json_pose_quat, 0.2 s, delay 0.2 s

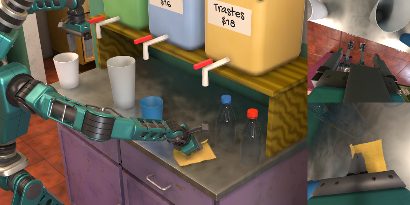R 475 -557 826, 72 7 -69, -37 -80 -47, 2. L 434 12 1071, 0 0 -100, 0 -100 0, 94. Camera -725 -1549 1841, 62 63 -47, 69 -72 -5
{"right": {"position": [0.475, -0.557, 0.826], "rotation": [0.153, -0.876, 0.273, -0.366], "gripper": 0.002}, "left": {"position": [0.434, 0.012, 1.071], "rotation": [0.000, 1.000, 0.000, 0.000], "gripper": 0.094}}

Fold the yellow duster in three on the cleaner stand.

{"right": {"rotation": [0.154, -0.876, 0.273, -0.366], "gripper": 0.010}}
